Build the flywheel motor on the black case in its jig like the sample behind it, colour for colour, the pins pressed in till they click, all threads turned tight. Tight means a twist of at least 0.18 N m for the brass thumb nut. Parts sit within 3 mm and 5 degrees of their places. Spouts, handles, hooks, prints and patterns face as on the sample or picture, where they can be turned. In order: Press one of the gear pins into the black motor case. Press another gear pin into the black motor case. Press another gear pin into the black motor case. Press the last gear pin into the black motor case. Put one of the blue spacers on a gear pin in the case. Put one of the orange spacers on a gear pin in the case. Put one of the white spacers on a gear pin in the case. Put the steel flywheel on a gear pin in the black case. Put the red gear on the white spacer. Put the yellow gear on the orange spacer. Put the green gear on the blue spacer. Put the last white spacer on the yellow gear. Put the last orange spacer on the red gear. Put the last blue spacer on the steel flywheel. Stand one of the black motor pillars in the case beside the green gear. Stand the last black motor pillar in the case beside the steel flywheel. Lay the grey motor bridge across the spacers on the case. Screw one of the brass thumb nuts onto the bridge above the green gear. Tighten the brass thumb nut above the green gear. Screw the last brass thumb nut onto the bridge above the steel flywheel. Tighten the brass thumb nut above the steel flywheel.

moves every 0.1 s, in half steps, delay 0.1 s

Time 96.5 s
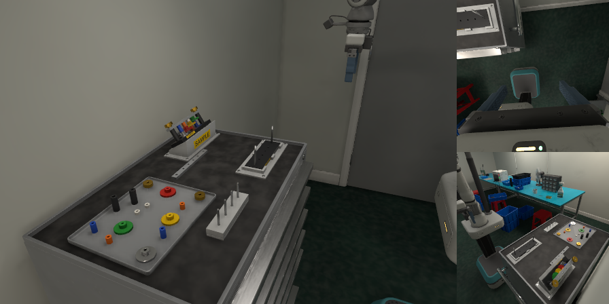C528 R595567498500600500544500590110e657489431

hold
B500500502
B500500509
B500500519
B500500532
R499500497 B500500545
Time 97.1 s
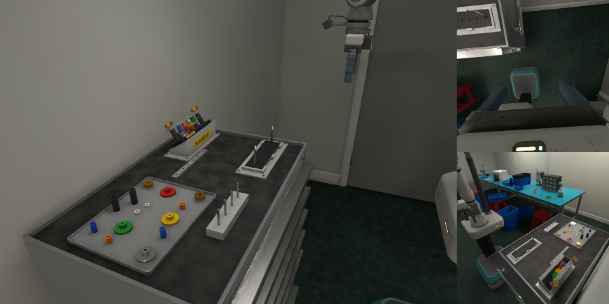C528 R594567496500600500542500591110e657489431

B500501557
B500501568
B500501578
R499500497 B501502587
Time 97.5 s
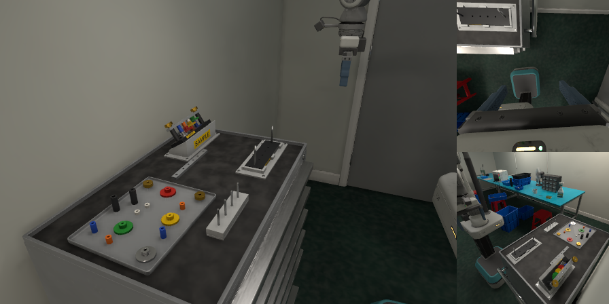C528 R585567485500600500532500595110e655489428

B501502596
B501503604
B501503610
R500500500500498500500 B501504615
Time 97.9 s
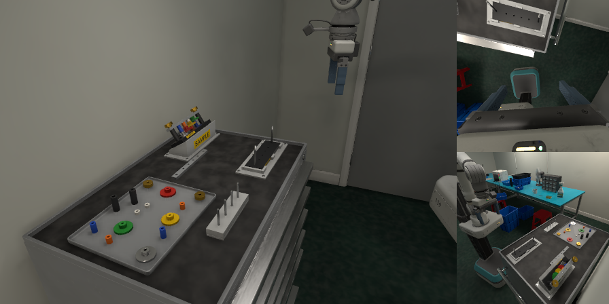C528 R572567465500600500512500599110e652489423

B501506617
B500506616
B499506615
B501510611
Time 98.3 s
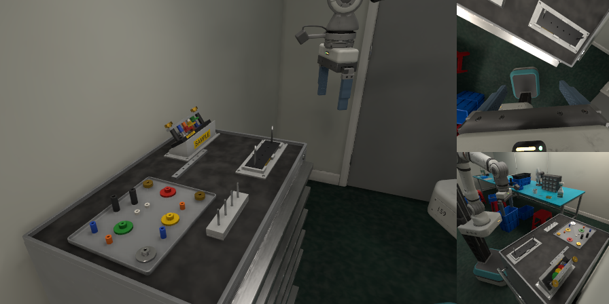C528 R562567437500600500486500599110e650489417

B501511606
B499509605
R505496510 B502512600
B504515588
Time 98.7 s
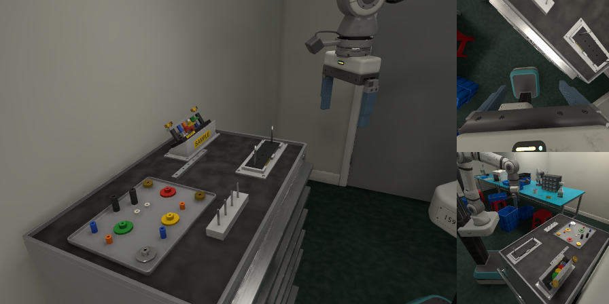C528 R560566409500600500463500593110e650489410

B501512575
R502498515 B500512568
B500515556
B499515549
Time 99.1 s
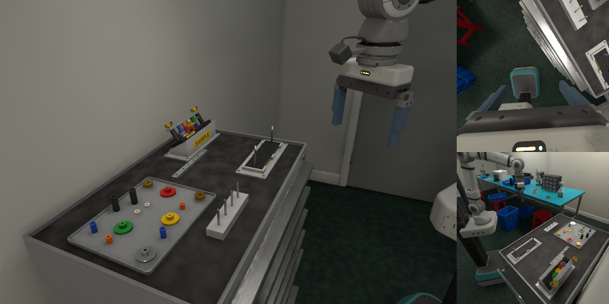C528 R561566386500600500447500585110e650489403

R501500504500502500500 B498515543
B499516530
hold
R498500499 B500517507
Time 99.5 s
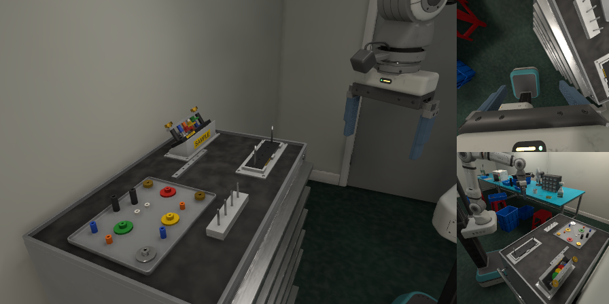C528 R563567376500600500441499580110e650489400

R498500508 B503517495
B507517480
R499502497 B510516462
R499500502 B514516444
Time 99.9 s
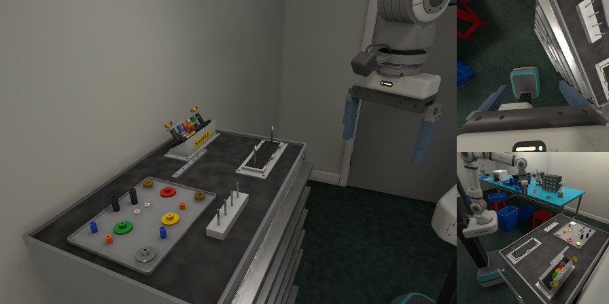C528 R561567373500600500440500580110e649489398

B517515425
R497500501 B521513407
B524512394
R499500502 B527510383
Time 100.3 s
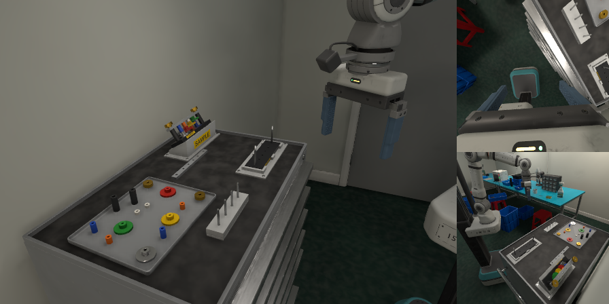C528 R551567380500600500448500585110e641489396

R499500502500502500500 B529508374
B531506366
R499500502 B533503360
B536500357
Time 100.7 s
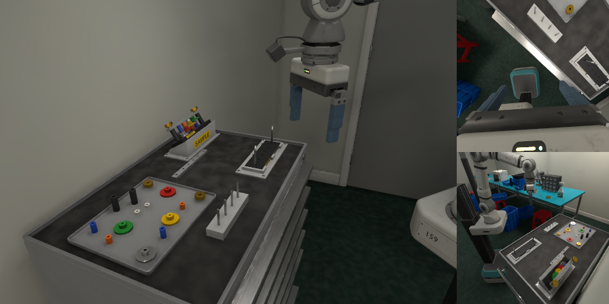C528 R537566399500600500467500594110e629489396

B537498355
B535497354
B537493360
B539488375
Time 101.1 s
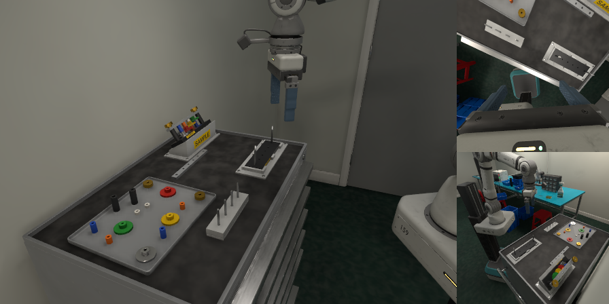C528 R528566428500600501494499600110e615489400

B535491387
B531491394
B534484424
R489510515 B529485443
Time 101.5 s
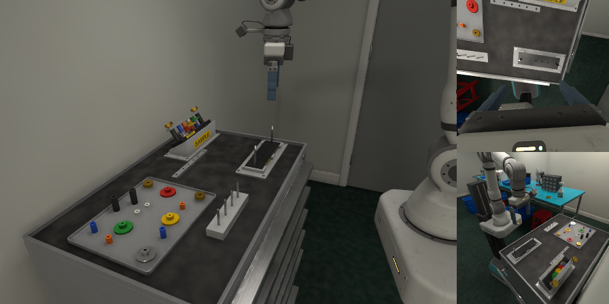C528 R528565461499600501525499597110e603489409

B522488453
R508488481 B519484468
R498502506500498500500 B514482476
B509483479
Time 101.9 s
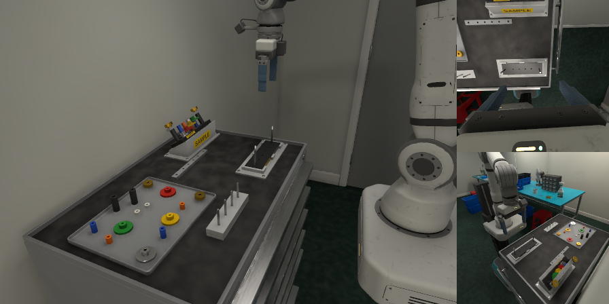C528 R527567480500600500539500592110e593489416

R503494490 B506482485
B503480495
hold
hold
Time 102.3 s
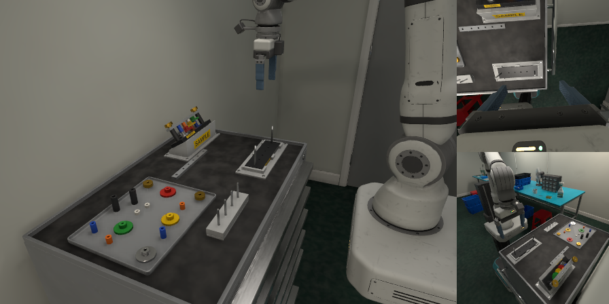C528 R527567484500600500541500591110e590489418

R501498496
hold
hold
hold
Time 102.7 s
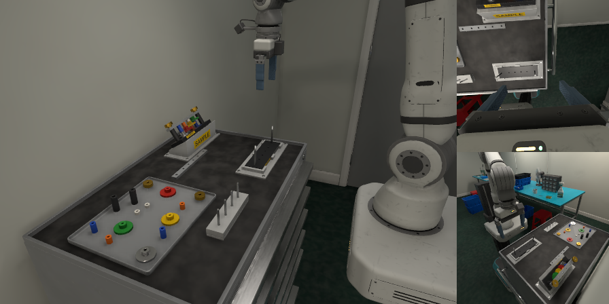C528 R527567483500600500541500591110e591489418

hold
hold
R494506486500494500460 B500500500
R489512469500488500460
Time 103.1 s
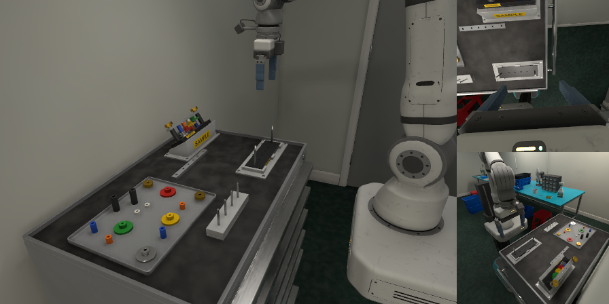C528 R527567483500600500541500591110e591489418

R482520450500478500460
R478526437500468500460
R477526432500462500460
R478524437500462500460
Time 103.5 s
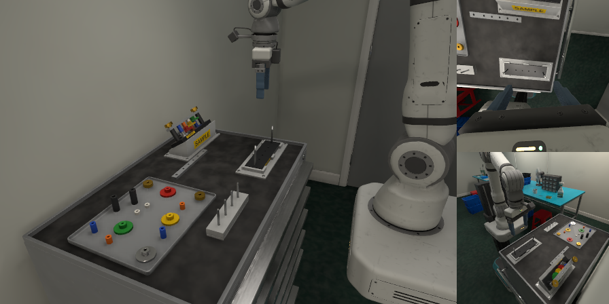C528 R523571472500600501523499597081e592489415

R480524444500464500460
R481522446498464499460
R481522446498464499460
R480520448497464501465
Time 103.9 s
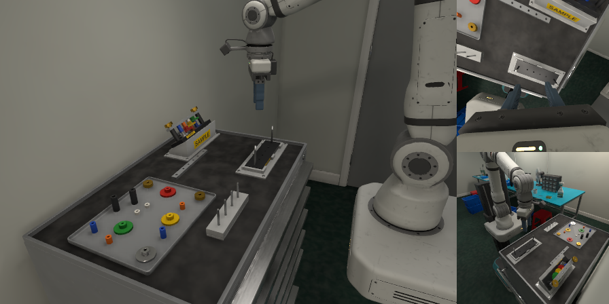C528 R519576460501600501496499600045e592488413

R482520449499462502500
R482520450500462500500
R482520450500464500500
R481520452500464500500
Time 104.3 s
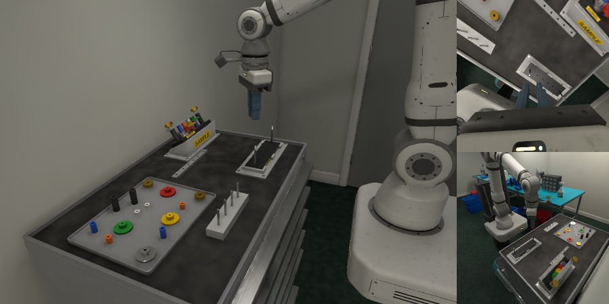C528 R515581449500600501469499595015e592488411

R484520451498464499500
R482520449498464499500
R480522448499464502500
R480522448499464502500
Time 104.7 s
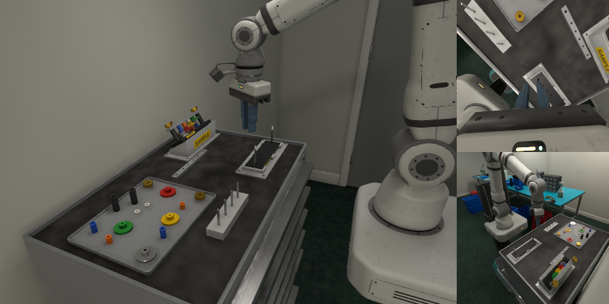C528 R511585438500600500445500583015e590488410

R481522446500462500500
R480522444498462499500
R478526441498464499500
R477528439500464500500
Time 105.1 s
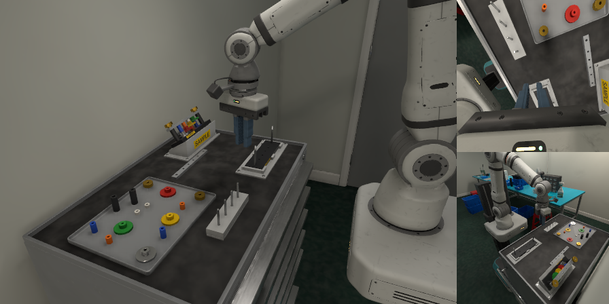C528 R506590427500600500424500565015e587489409

R476532434499466502500
R476534434497470501500
R484530451498482499500
R490522472500494500500
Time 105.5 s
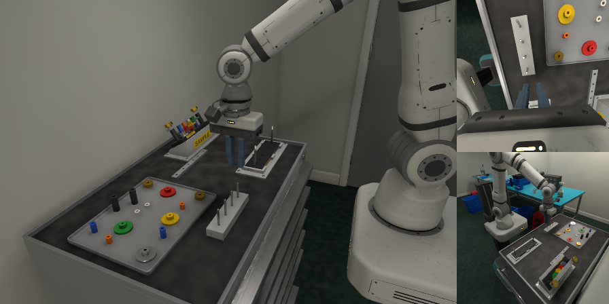C528 R501597413500600500411500545015e581490407

R495510488
hold
R500500500
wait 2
R503492499
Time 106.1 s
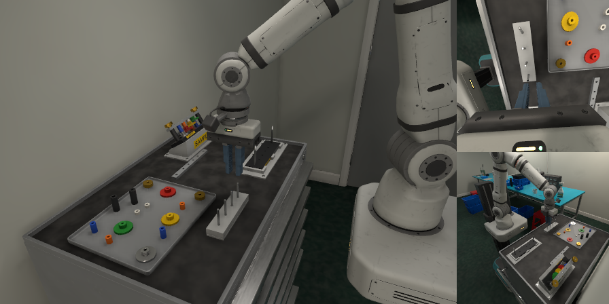C528 R500599411500600500411500545015e578491406

R503486497
R507498490
R509518484
R508526488500498500500
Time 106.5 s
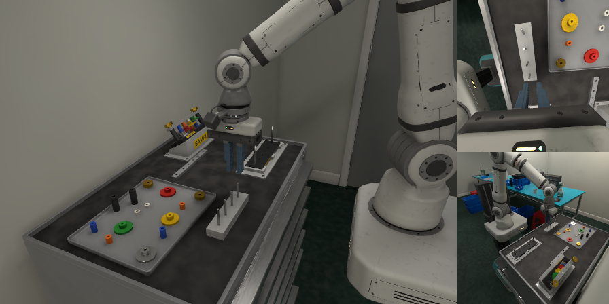C528 R501598410500600500411500545015e579490406

R504522495
hold
hold
hold
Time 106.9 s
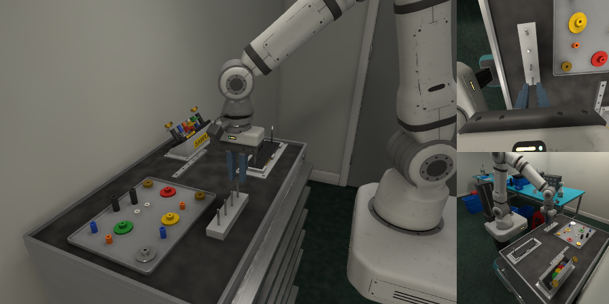C528 R502602408500600500410500544015e578491406

R503510499
R503520499
R501530498
R500532500
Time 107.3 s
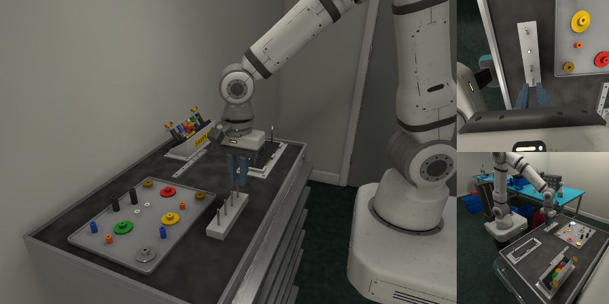C528 R502605408500600500410500544015e577491406

R500526500
R502518501
R500510500
R500504500
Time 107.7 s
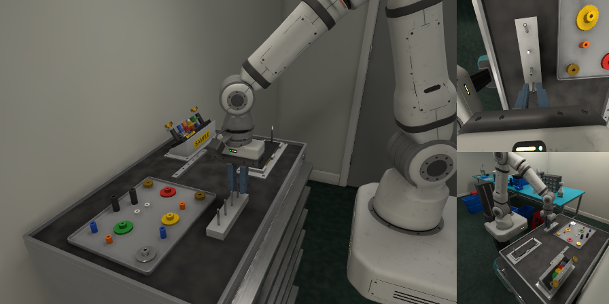C528 R503610408500600500410500544015e573492406

hold
R500500500500500500485
hold
hold
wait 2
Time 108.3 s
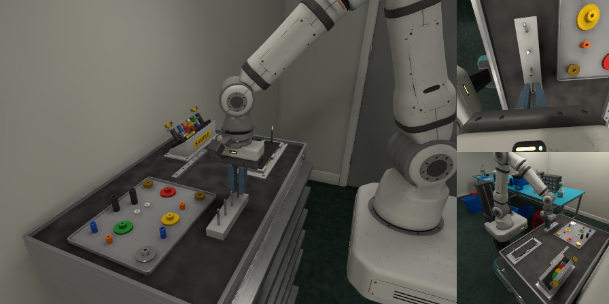C528 R502611408500600500410500544005e573492406

hold
hold
hold
R500490500
R502476501
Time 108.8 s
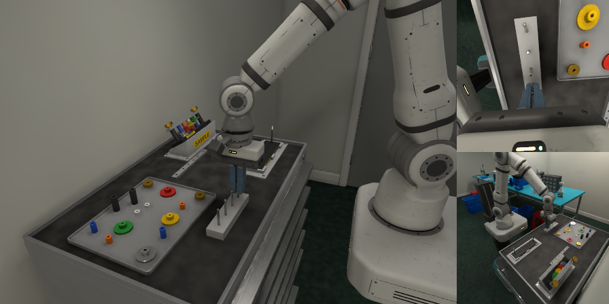C528 R502611408500600500410500544004e573492406

R502460501
R503450505
R510446528
R521446555
